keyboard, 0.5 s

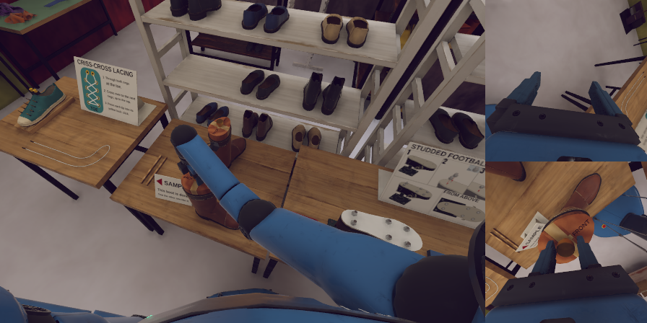R -171 706 433, 0 100 0, 63 0 -78, 42. L -659 686 32, -57 82 10, -36 -35 87, 94. Base. Head -6 54. Camera 1044, 0 81 58, 100 0 0

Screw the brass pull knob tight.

R> f1 q60
